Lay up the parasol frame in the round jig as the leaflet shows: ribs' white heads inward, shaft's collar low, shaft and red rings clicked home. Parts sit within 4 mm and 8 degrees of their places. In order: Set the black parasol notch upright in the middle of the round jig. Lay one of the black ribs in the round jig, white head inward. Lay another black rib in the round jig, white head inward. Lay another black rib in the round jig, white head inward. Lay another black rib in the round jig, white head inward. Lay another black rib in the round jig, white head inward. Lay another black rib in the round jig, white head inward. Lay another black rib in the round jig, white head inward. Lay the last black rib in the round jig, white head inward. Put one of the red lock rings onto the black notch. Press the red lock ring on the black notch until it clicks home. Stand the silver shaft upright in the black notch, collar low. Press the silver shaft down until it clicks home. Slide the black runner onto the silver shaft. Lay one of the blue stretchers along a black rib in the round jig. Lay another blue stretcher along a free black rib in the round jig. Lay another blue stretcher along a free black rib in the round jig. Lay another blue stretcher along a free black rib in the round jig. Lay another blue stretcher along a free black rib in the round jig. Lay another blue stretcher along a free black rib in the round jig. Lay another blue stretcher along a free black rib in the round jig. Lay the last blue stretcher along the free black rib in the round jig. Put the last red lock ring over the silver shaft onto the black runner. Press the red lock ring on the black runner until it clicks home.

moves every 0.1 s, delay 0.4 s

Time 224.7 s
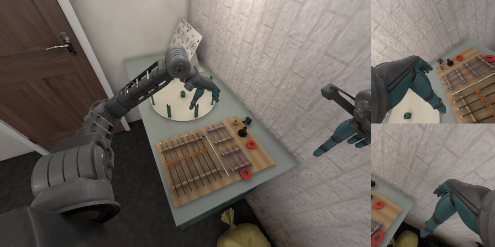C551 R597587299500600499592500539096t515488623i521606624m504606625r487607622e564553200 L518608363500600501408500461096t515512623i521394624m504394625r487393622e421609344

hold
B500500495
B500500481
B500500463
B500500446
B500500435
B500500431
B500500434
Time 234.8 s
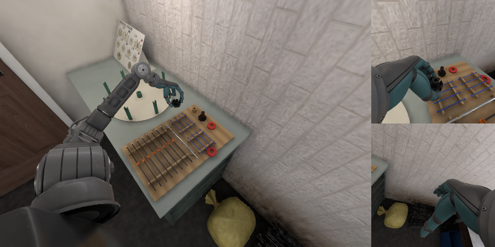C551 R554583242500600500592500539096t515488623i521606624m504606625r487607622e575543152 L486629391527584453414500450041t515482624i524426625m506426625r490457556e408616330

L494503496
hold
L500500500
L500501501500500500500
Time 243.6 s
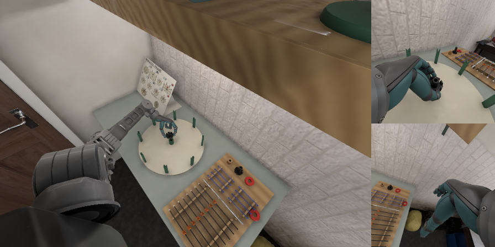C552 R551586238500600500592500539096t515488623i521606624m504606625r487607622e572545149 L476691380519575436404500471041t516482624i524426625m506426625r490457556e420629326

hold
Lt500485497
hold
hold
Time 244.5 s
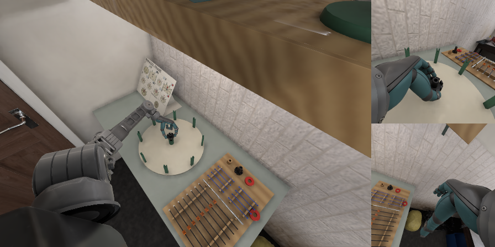C552 R551586238500600500592500539096t515488623i521606624m504606625r487607622e572545149 L476692380519575436404500471041t515482624i524426625m506426625r490457556e420630326

L500503500
L500504500
L500505500
L500505500
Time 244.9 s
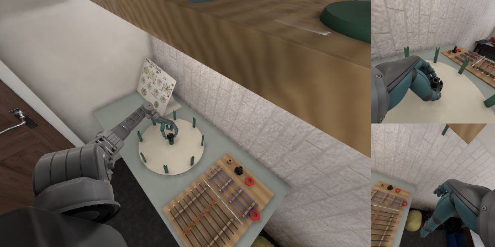C552 R551586238500600500592500539096t515488623i521606624m504606625r487607622e572545149 L476693380519574436404501472041t515482624i524426625m506426625r490457556e422630326

L500504500
hold
L499501500
hold
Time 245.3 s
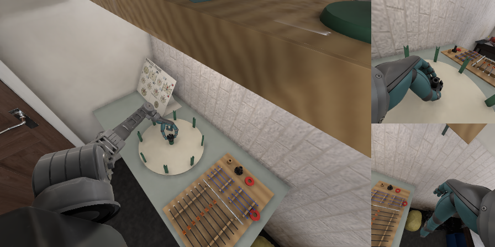C552 R551586238500600500592500539096t515488623i521606624m504606625r487607622e572545149 L476695380520574436404501472041t515482624i524426625m506426625r490457556e423630327

hold
L499502500
L499504500
L499507500
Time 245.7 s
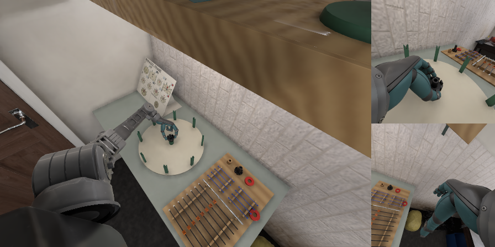C552 R551586238500600500592500539096t515488623i521606624m504606625r487607622e572545149 L476696380520574436404501472041t515482624i524426625m506426625r490457556e423630327

L499508500
L499508500
L499507500
L499505500
L499503501
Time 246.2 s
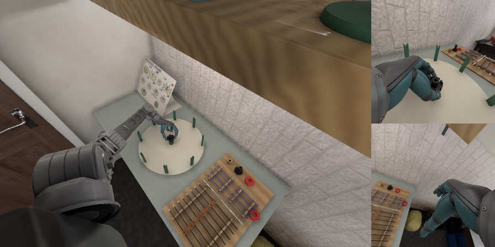C552 R551586238500600500592500539096t515488623i521606624m504606625r487607622e572545149 L476698380520574436404501472041t515482624i524426625m506426625r490457556e425630328

L499502501
hold
hold
hold
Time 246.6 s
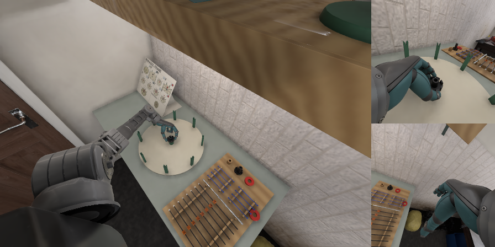C552 R551586238500600500592500539096t515488623i521606624m504606625r487607622e572545149 L476700380520574436404501472041t515482624i524426625m506426625r490457556e427630328

Lt500492499i499504500m500504499
Lt500501500i500501500m500501500
Lt500502500i500498500m500498500
Lt500504500i500496500m500496500
L499500500t500508500i500491500m500490500r500501502
Li500492500r500502506
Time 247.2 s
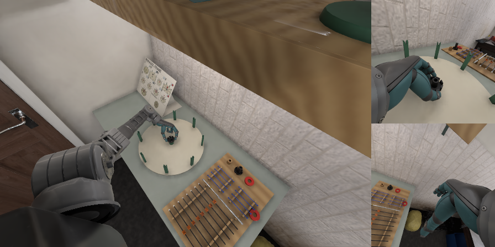C552 R551586238500600500592500539096t515488623i521606624m504606625r487607622e572545149 L476701380520574436404501472043t515482624i524425625m506425626r490457556e427630328

Li500495500m500495500r500503507
Li500499500r500502506
Lr500500505
Lr500500503
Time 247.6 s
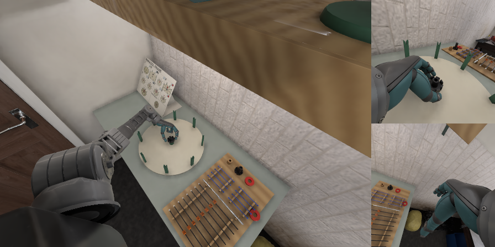C552 R551586238500600500592500539096t515488623i521606624m504606625r487607622e572545149 L476701380519574436404501472058t515489624i524417625m506416626r490458558e427630328

L500499500t500499500
L500496500r500500501
L500492500
L500489500
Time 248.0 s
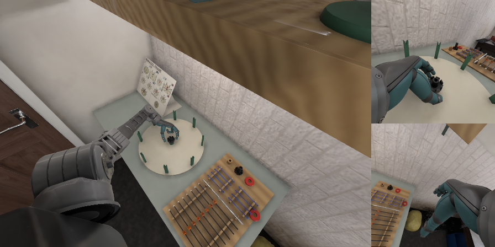C552 R551586238500600500592500539096t515488623i521606624m504606625r487607622e572545149 L476701380520574436404501472061t515491624i524416625m506415626r490460565e427630328

L500488500
L500490500
L500494500
hold
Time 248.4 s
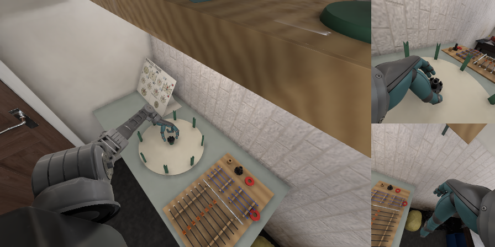C552 R551586238500600500592500539096t515488623i521606624m504606625r487607622e572545149 L476698380519574436404501472060t515491624i524416625m506415626r490460566e425630327

hold
hold
L502498493501504500500t500488500i500512500m500512500
L504496486502509501500
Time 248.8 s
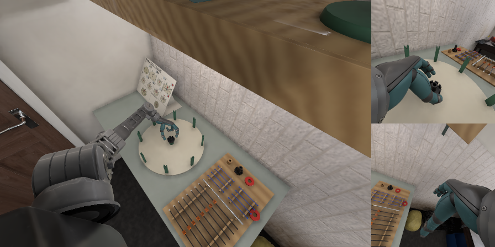C552 R551586238500600500592500539096t515488623i521606624m504606625r487607622e572545149 L476695380519574436404501472060t515491624i524416625m506415626r490460566e423630327

L507494475504517501500t500489500i500512500m500513500
L510493467506523500500t500490500i500511500m500511500
L512493460507527500500t499491500i500506500m500506500
L512495456507529500500t499497500i500505500m500505500e489499495
L512496454507530499500t500499500
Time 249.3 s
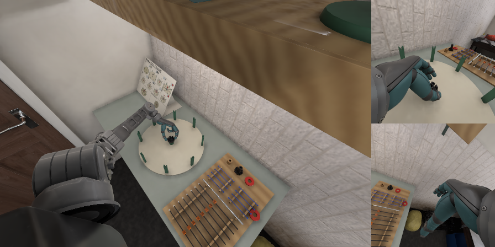C552 R551586238500600500592500539096t515488623i521606624m504606625r487607622e572545149 L477694375511576436401501484038t516480624i524427626m506427626r490460566e421631325

L512496453507531498500t500497499i499504499m500504499r500500499
L512497452507530497500t500499500i500501500m500501500r499500500
L512498451507530496500t500498500r500500501
L511499450506530495500m500499500r500500501
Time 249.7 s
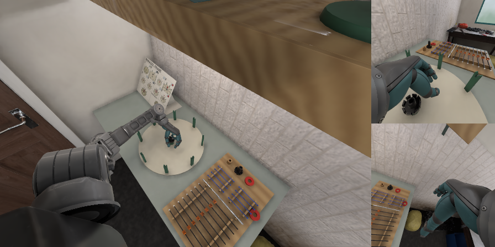C552 R551586238500600499592500539096t515488623i521606624m504606625r487607622e572545149 L481692358487583445403501523024t515474625i524434626m506435626r490460566e417631323

L511500449505530495500
L511500449505530495500
L511501449505530494500
L511501449504530493500
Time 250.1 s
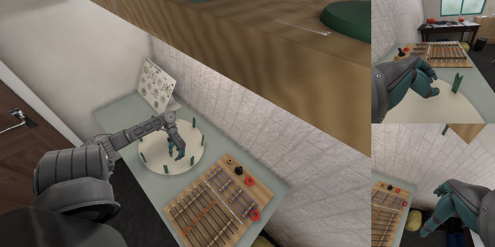C552 R551586238500600499592500539096t515488623i521606624m504606625r487607622e572545149 L485691339472589463421500561021t515471624i524435626m506436626r490460566e414631320

L510501448503530493500
L510501448502530492500
L509502449501529492500
L509502449501529492500
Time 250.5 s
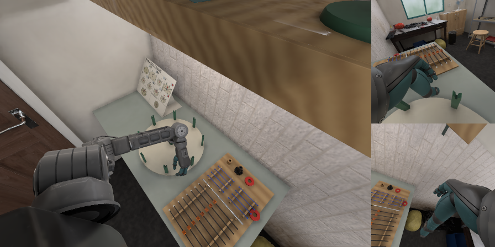C552 R551586238500600499592500539096t515488623i521606624m504606625r487607622e572545149 L489692319468593483453500588021t515471624i524435626m506436625r490460567e415632320

L509503449500530492500
L509503450499530492500
L509504451498530492500
L509504452498530492500e529510498
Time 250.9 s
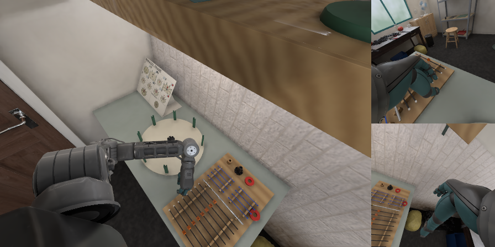C552 R551586238500600499592500539096t515488623i521606624m504606625r487607622e572545149 L493692299474597498493500600021t515471624i524435626m506436625r490460567e420635319

L509505452497530493500e532510497
L509506454496529493500e533510493
L508507454495529494500e536508494
L507509457496526495500e534507492
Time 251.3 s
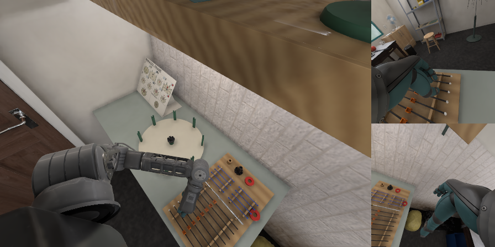C552 R551586238500600499592500539096t515488623i521606624m504606625r487607622e572545149 L497694279486599505535500594021t515471624i524435626m506436625r490460567e430640317

L507509463496522496500
L505508472497514497500
L503506481498508498500
L502503492
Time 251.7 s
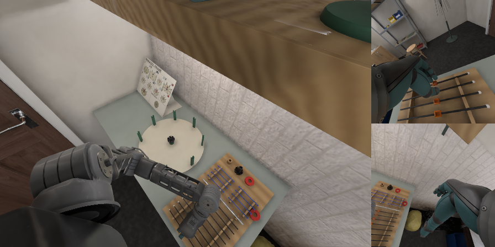C552 R551586238500600499592500539096t515488623i521606624m504606625r487607622e572545149 L501697261497600504569500572021t515471624i524435626m506436625r490460567e444643315

hold
hold
hold
hold
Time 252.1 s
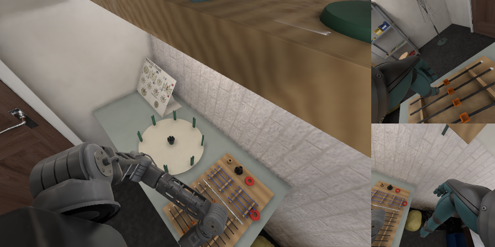C552 R551586238500600499592500539096t515488623i521606624m504606625r487607622e572545149 L502699252500600501579499562021t515471624i524435626m506436625r490460567e450645310

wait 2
L500503500
L500507500
L500512500
L500514501500499499500
L500512501
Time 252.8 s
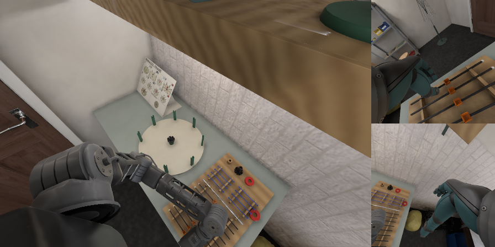C552 R551586238500600500592500539096t515488623i521606624m504606625r487607622e572545149 L503700252500600501578500562021t515471624i524435626m506436625r490460567e450645310

L500508501
L500504500
hold
hold
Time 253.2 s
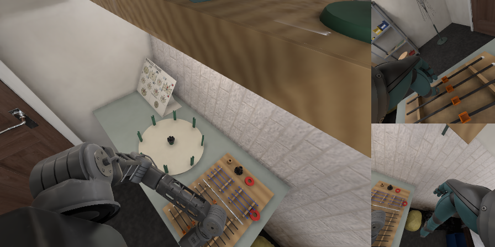C552 R551586238500600500592500539096t515488623i521606624m504606625r487607622e572545149 L502705253500600501578499563021t515471624i524435626m506436625r490460567e449646310

hold
hold
L501501500t500495500i500506500m500505500
L501502500
Lt500495500i500506500m500505500
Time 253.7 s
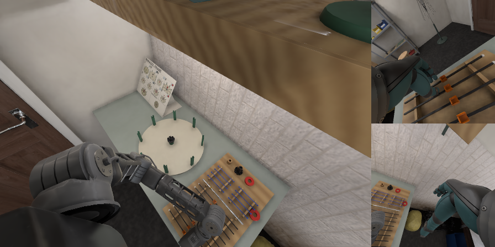C552 R551586238500600500592500539096t515488623i521606624m504606625r487607622e572545149 L502706253501600501578499563021t515471624i524435626m506436625r490460567e449646310

Lt500495500i500506500m500505500
Lt500496500i500506500m500505500
Lt500495500i500507500m500505500
Lt500495500m500506500
Lt500498500i499503499m500503500
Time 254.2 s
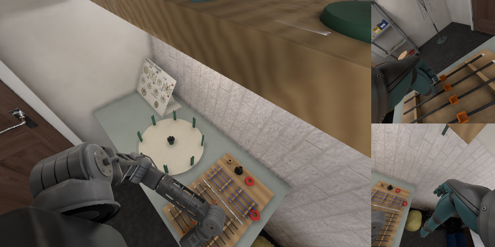C552 R551586238500600500592500539096t515488623i521606624m504606625r487607622e572545149 L503706253501600501578499563009t515465624i524442626m506441625r490460567e450646310

Lt500495498i498505498m500502499r500500499
Lt501491496i498506497m499503497r500500497
Lt501489496i498507497
Lm499505498r500500497
